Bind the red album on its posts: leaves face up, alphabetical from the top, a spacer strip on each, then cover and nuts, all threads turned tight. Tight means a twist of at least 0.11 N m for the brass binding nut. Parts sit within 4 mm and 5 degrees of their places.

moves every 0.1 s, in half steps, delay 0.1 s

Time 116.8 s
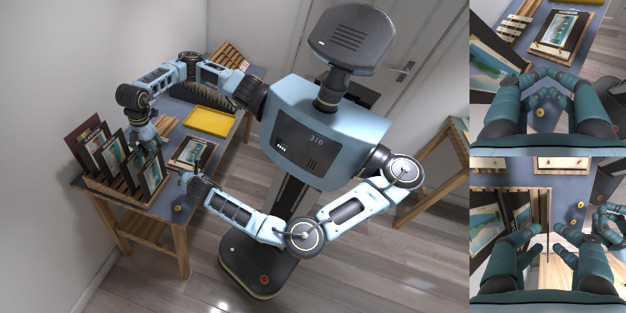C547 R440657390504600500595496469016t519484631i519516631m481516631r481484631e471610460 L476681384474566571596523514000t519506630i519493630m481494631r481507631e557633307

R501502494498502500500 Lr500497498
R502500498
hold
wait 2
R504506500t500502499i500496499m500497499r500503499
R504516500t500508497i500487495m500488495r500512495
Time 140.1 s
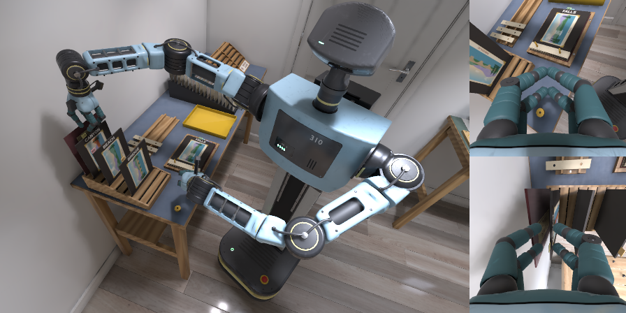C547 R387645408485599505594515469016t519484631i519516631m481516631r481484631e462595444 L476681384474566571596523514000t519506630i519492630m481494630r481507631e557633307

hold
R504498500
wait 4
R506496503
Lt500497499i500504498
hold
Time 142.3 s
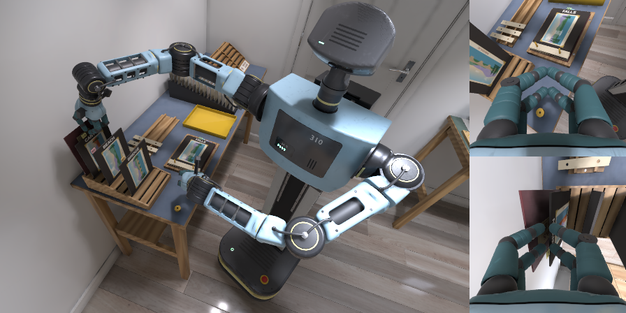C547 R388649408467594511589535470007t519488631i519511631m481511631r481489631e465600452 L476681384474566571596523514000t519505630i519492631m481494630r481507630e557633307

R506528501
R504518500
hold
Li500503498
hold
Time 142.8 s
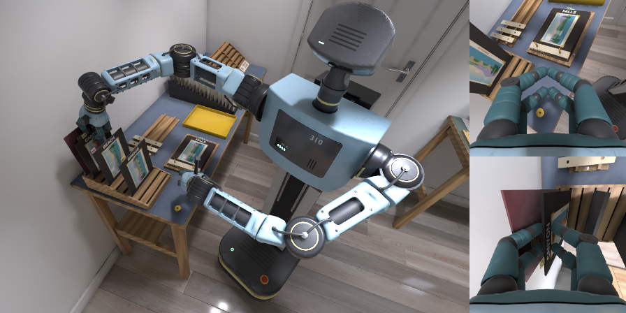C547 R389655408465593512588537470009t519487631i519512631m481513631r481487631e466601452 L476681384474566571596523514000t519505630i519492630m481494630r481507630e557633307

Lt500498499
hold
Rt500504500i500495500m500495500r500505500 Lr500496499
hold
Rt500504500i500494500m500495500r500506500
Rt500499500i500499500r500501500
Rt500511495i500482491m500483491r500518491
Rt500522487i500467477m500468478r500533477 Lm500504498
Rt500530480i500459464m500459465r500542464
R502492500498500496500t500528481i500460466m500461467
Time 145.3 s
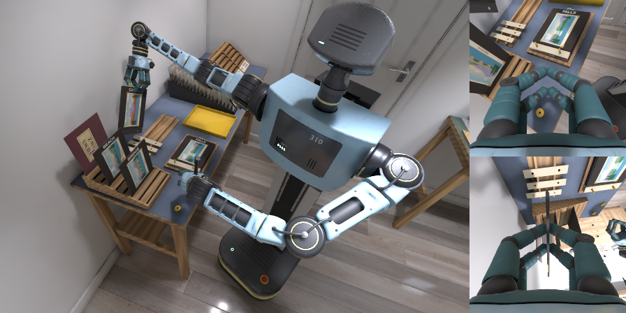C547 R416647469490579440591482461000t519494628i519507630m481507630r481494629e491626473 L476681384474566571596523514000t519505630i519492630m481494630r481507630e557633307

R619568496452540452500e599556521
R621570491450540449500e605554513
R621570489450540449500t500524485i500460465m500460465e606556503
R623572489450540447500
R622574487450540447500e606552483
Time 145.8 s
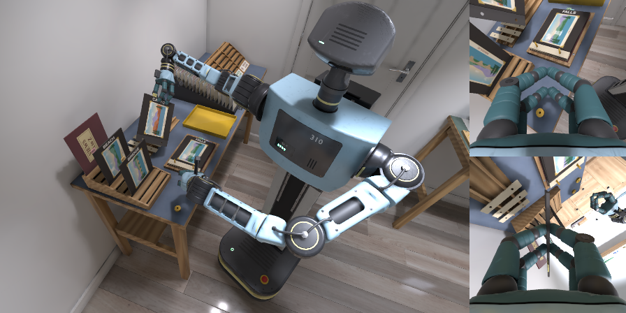C547 R438660468492559419567443452000t519494628i519507630m481507630r481494629e510636476 L476681384474566571596523514000t519505630i519492630m481494630r481507630e557633307

R622574485450538447500e606542479
R622574485448538449500e605536471
R624572485450540449500e600540461
R620572486452538450500t500523486r500538469e592536454
R612570486454536452500
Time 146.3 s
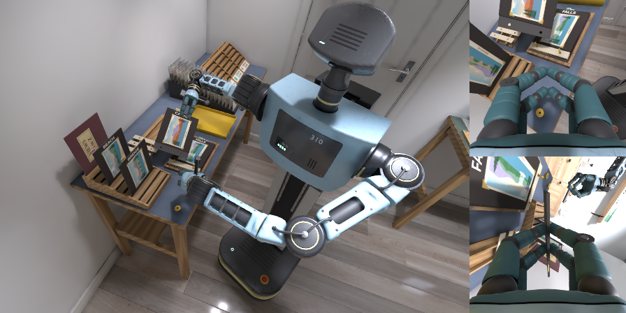C547 R463675465482530406527410466000t519494628i519507630m481507630r481494629e533646470 L476681384474566571596523514000t519505630i519492630m481494630r481507630e557633308

R590564486463528463500
R565554490474520474500
R537538493485510485500
R516524497
R506512499
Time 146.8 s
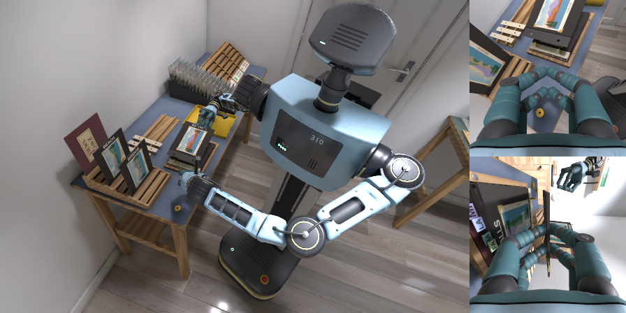C547 R480688463468512406498401488000t519494628i519507630m481507630r481494629e545651462 L476681384474566571596523514000t519505630i519492630m481494630r481507630e556633308

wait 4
Lr500496499
hold
Lm500504499
hold
Rt500522487i500460464m500460464
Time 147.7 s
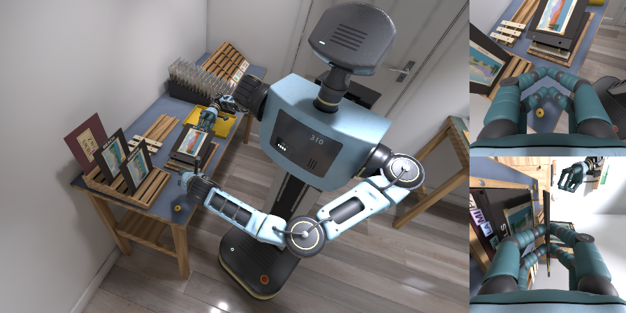C547 R481689463469512406496401489000t519494628i519507630m481507630r481494629e545651462 L476681384474566571596523514000t519505630i519492630m481494631r481507631e556633308

Lm500504498
hold
hold
hold
R500498498
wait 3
R502506496498502502500
R503514492 Lr500497498
R503516490 Li500504499m500503498
R503514490498502500500
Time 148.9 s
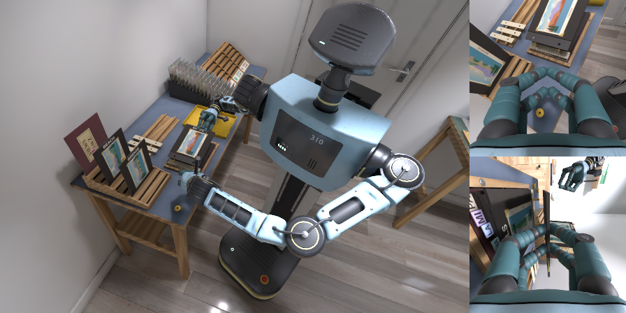C547 R481691462468511406497401490000t519494628i519507630m481507630r481494629e544652462 L476681384474566571596523514000t519505630i519492630m481494630r481507630e556633308

R503512494
R502512496t500522488i500459463m500460463r500537470 Lm500503499
R502514498
R502516498
R502514500e489496507
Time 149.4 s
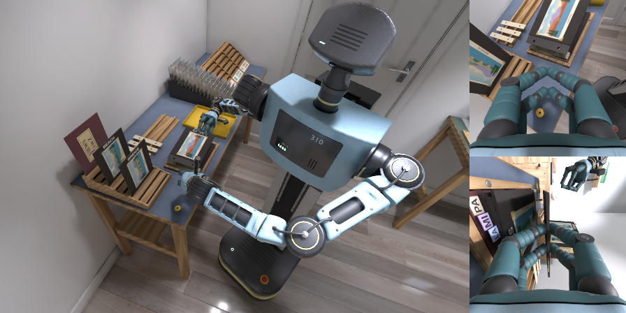C547 R481694461467510406496400491000t519494629i519507630m481507630r481494629e544653461 L476681384474566571596523514000t519506630i519492630m481494630r481507630e556633308

R502510500e491492509
Re495492510
hold
hold
hold
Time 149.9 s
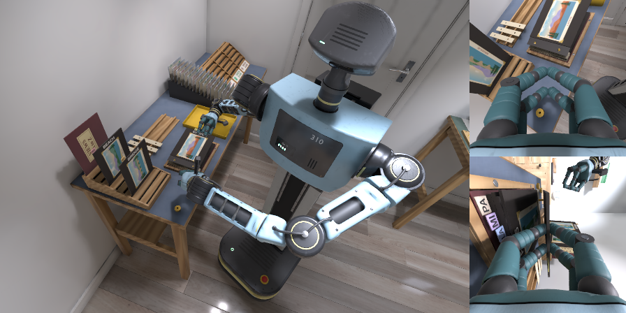C547 R481696461467510406496401491000t519494629i519507630m481507630r481494629e542652462 L476681384474566571596523514000t519506630i519492630m481494630r481507630e556633308

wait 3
R502500498504500500500t500517492i500464471m500464471r500532478
R502500498508500499500t500511496i500470479m500470479r500525486
R502502498519500494500t500506499i500478486m500478486r500516492
R500504498527500490500t500504499i500483490m500483490r500511495
R500506496535500489500t500503500i500487493m500487493r500508497
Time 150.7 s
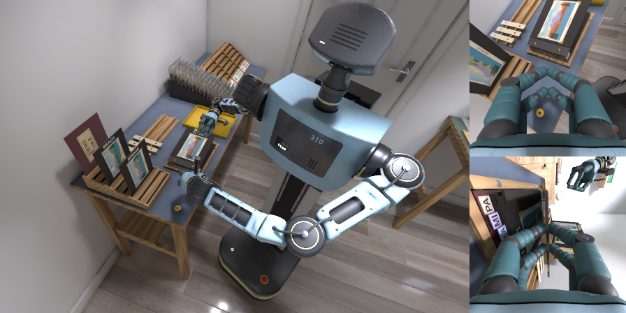C547 R481696461468517407494402484000t519492630i519507630m481507630r481493630e544651463 L476681384474566571596523514000t519506630i519492630m481494630r481507630e556633308

R501506494537500489500t500503499i500490495m500490495r500507498
R501508494539498489500t500502499i500493496m500493496r500506498
R501510494539498487500i500495498m500495498r500505498
R500512496537498487500i500496498m500497498r500505498e525490494 Li500503499
R500512496535500489500t500503499i500497499m500498499e521502486 Lr500496499
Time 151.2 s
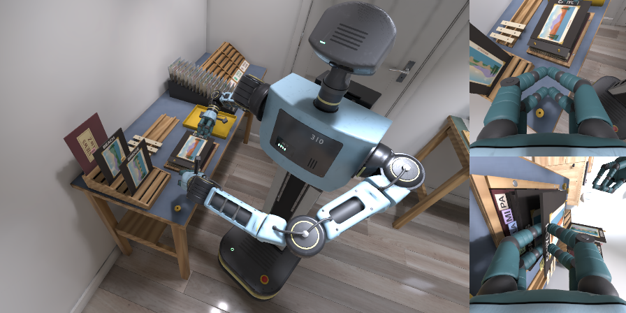C547 R481699460472545415486411457001t519489631i519506630m481506630r481490632e552645464 L476681384474566571596523514000t519506630i519492630m481494630r481507630e556633308

R500510496527500492500t500503499i500498499m500499500e514510481
R500508498521500494500r500506498e509510485
Rt500503499m500499500r500506498
Ri500498500m500499500
hold
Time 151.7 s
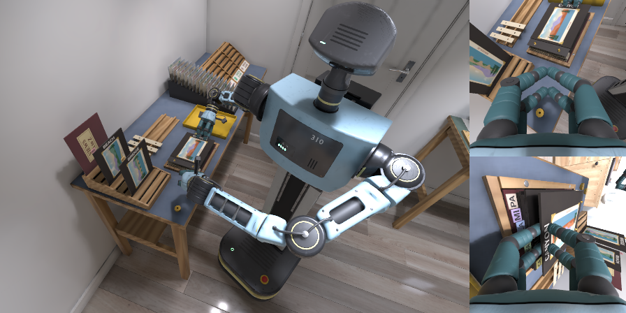C547 R481701460475560424481420443002t519488632i519507630m481507630r481488632e555646461 L476681384474566571596523514000t519506630i519492630m481494630r481507630e556633308

R502500498
Rm500500501
hold
R502498500502500500500t500502499i500499500r500503499
R504496504506500499500t500501500i500500499m500500499r500501500e500502496
R507492515512500497500t500498500i500502500m500502500r500498500e501504494
R510488527518498496500t500496500i500505500m500504500r500496500e502500498
R504486541526490498500t500489499i500511500m500511500r500488499
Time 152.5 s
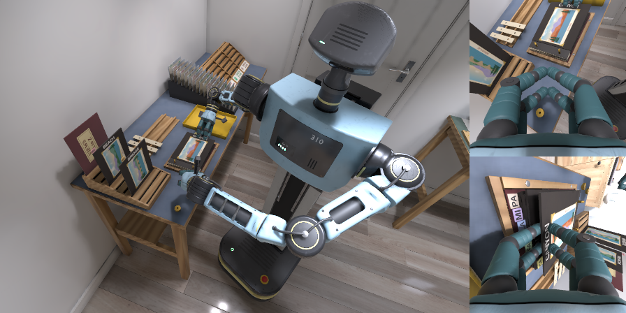C547 R481701461475562426481422441005t519488632i519508630m481508630r481488633e555647460 L476681384474566571596523514000t519506630i519492630m481494630r481507630e556633308

R496484548532476503500i500511500m500511500r500490498
R483482553535458511500t500494500i500509501m500509501r500494499
R471482554539440517500t500499500m500505501r500499499e448484544
R458482546540428524500t500501500e437494537
R447482531540422526500m500502500e435492534
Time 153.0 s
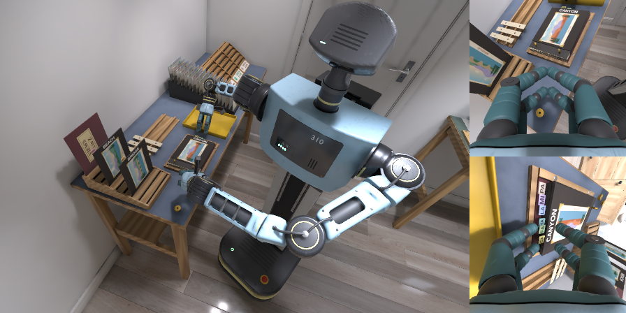C547 R479698472486577438499437422026t519478631i519520631m481519631r481478631e551643466 L476681384474566571596523514000t519506630i519492630m481494630r481507630e556633308

R437480511538420527500i500501500e439486533
R427478488536418529500
R420478471531416531500e436490522
R417478463529414531500e433504512
R415478458529412531500e431502510
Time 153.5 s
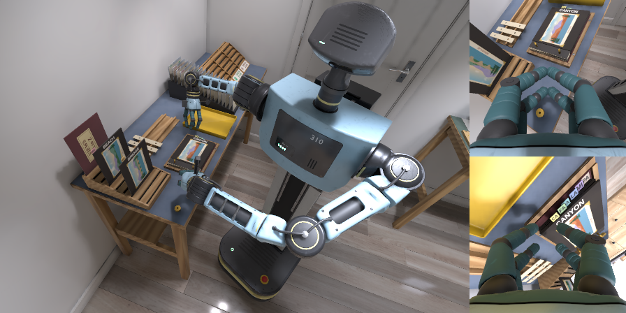C547 R466695474501591458557464426026t519478631i519521631m481521631r481478631e538641473 L476681384474566571596523514000t519506630i519492630m481494630r481507630e556633308

R417478459528412529500e431494512
R419482463526412526500
R423490467520410524500 Li500504498
R426500471514406519500e422496497
R428504476511404515500e418498491
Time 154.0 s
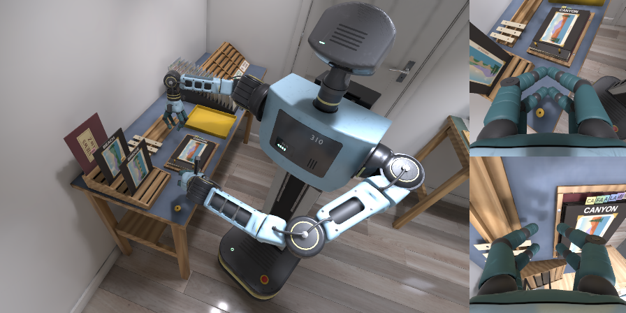C547 R447691466504598478596491475026t519479631i519521631m481521631r481478631e522639476 L476681384474566571596523514000t519506630i519492630m481494630r481507630e556633308

R430506478511404513500
R430508480511404513500
R432508478509404513500
R432508478509404513500
R433508480509404513500 Li500503499
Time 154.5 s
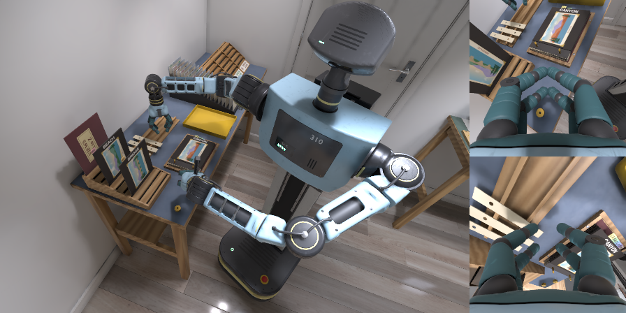C547 R431693462506599489589499545026t519479631i519521631m481521631r481478631e505636474 L476681384474566571596523514000t519506630i519493630m481494630r481507630e557633308

R433508480509404513500
R439510483509414513500 Lr500497499
R451514486507430511500
R469516489505452508500
R484514495501474506500
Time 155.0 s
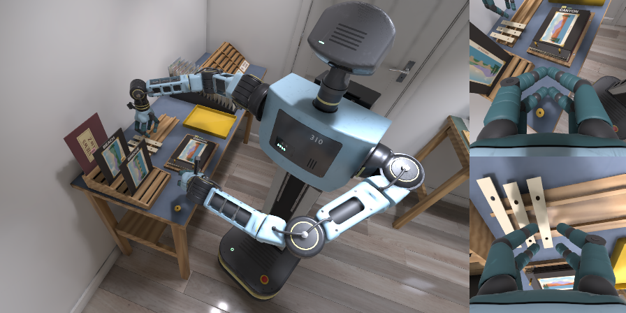C547 R417696458502600499543500590026t519479631i519521631m481521631r481478631e491629471 L476681384474566571596523514000t519506630i519492630m481494630r481507631e557633307

R496510498
R502506500500496502500
hold
hold
hold
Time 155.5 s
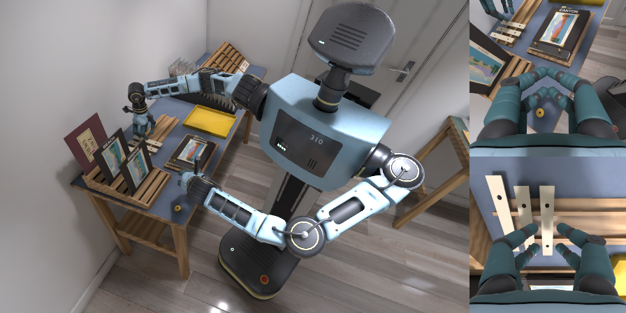C547 R415699457500600500531500595026t519479631i519521631m481521631r481478631e489629470 L476681384474566571596523514000t519506630i519492630m481494630r481507631e557633307

R502500500t500501500i500499500m500499500r500502500
R502504500r500501500
R502512500
R504520500
R504524498
R504526498
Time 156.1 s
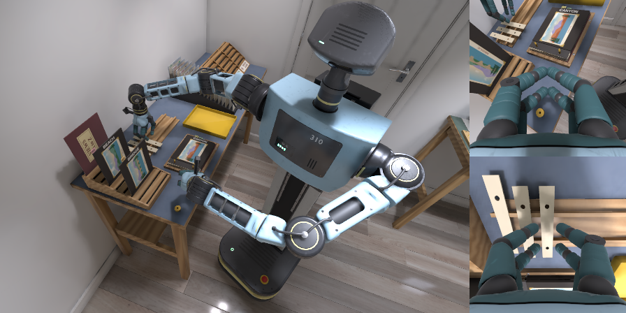C547 R415701457500600500532500595024t519479631i519520631m481520631r481479631e489629470 L476681384474566571596523514000t519506630i519492630m481494630r481507631e557633308

R504528500i500501500
R502526500
R502520500
R502512500
R504506500 Lr500496498
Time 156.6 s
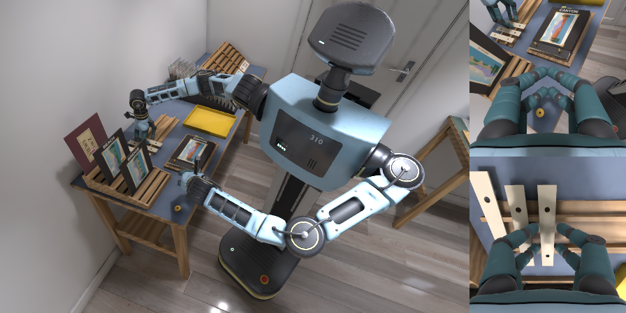C547 R415707457500600500532500595025t519479631i519521631m481520631r481479631e488631469 L476681384474566571596523514000t519506630i519492630m481494630r481507631e557633307

Lm500504498
hold
hold
Rt500505500i500495500m500496500r500505500 Lm500504499
hold
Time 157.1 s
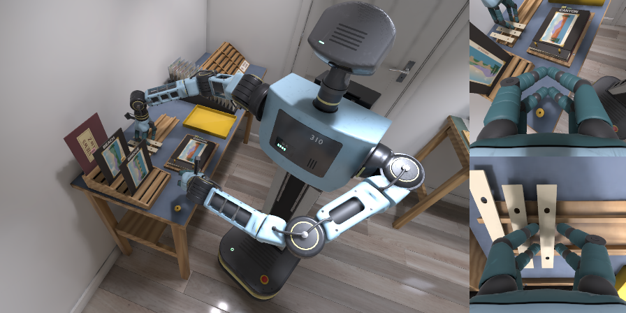C547 R415708457500600500532500595025t519480631i519521631m481520631r481479631e488631468 L476681384474566571596523514000t519506630i519492630m481494630r481507630e557633308

Rt500505500m500496500r500505500
Rt500501499i500498499m500498499r500502499
Rt500504498i500493497m500493497r500507497
Rt500506497i500490496m500490496r500509496
Rt500505498i500492497m500492497r500508497
Ri500493498m500493498
R502498498
R502492498m500495499
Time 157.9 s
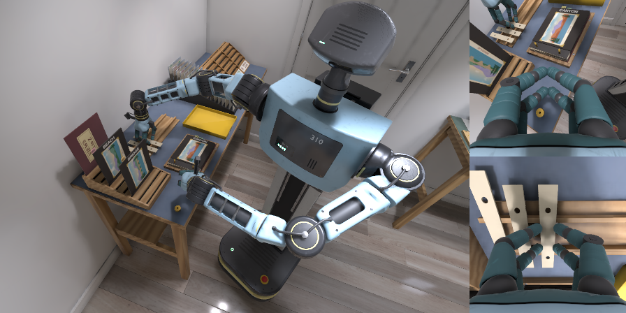C547 R415707457500600500532500595014t519485630i519515630m481515630r481485630e488631468 L476681384474566571596523514000t519506630i519492630m481494631r481507630e557633308

R504484498m500495499 Lm500503498
R510468497t500503500i500495499m500495499r500505499
R521454492t500504499i500495498m500495498r500505498 Lr500497498
R548450476t500500502i500501502m500501502r500499503e542506522 Li500504499r500497499
R580454459t500500502i500501503m500501503r500498503e566528522
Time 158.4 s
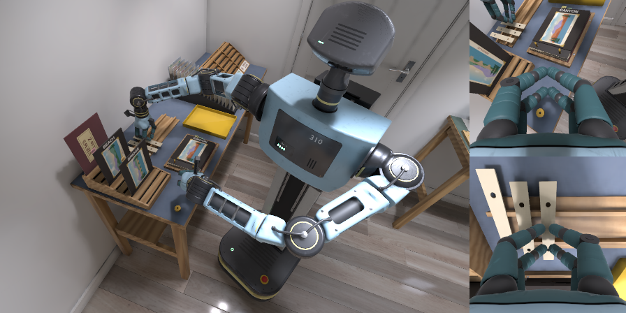C547 R416702456499600500531500595003t519490629i519509628m481509628r481492628e490630470 L476681384474566571596522514000t519506630i519492630m481494630r481507630e557633308

R609462443t500500502r500498503e589546520
R590476454t500503501i500499502m500498502r500502502e571540510
R555488473t500504500i500496500m500496500r500504500e538524501
Rt500505500i500495500m500495500r500505500
Rt500505500i500495500m500495500r500505500
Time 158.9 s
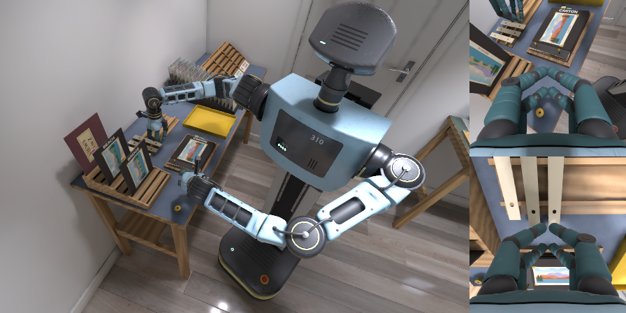C547 R432696447499600500532500595001t519492631i519509631m481508631r481492631e504636474 L476681384474566571596523514000t519506630i519493631m481494630r481507630e557633308

Rt500502499i500496498m500496498r500504498
Rt500506498i500491496m500490496r500510496
Rt500504498i500494497m500493497r500507497
R495496508t500502499i500497498m500496498r500504498
R480496516500504500500t500494500i500505500m500504500r500496500
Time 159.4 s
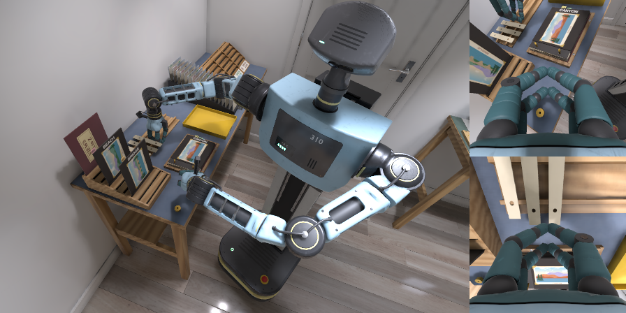C547 R432696447500600500532500595000t519494631i519506631m481506631r481494631e505637474 L476681384474566571596523514000t519506630i519493631m481494630r481507630e557633308

R467500527t500487500i500512500m500512500r500488500
R459506533500506500500t500486500i500514500m500514500r500486500
R467510529500506500500r500488500
R480510518i500506500
R493508509
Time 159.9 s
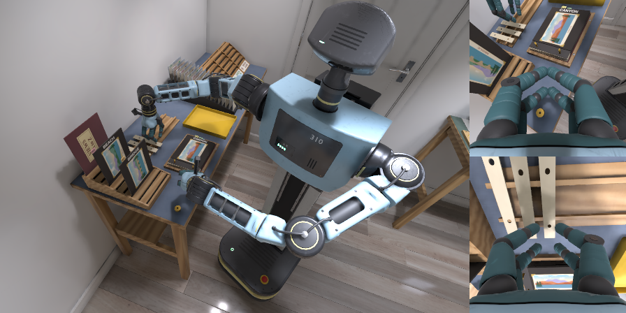C547 R425698453501600499535500594023t519480631i519520631m481519631r481481631e500636472 L476681384474566571596523514000t519506630i519493631m481494630r481507630e557633308

hold
hold
hold
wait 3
R498500502
R490504503500498500500
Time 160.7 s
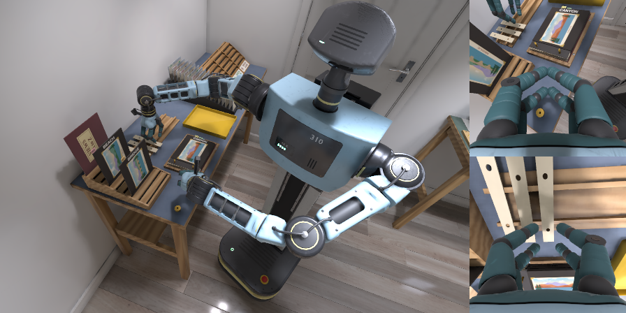C547 R425699454500600500535500594025t519479631i519521631m481521631r481479631e499636472 L476681384474566571596523514000t519506630i519493631m481494630r481507630e557633308

R477510508500496500500
R467518511500496500500
R463522515500494502500 Lm500504499
R465524513 Li500503499
R473524512 Li500503498
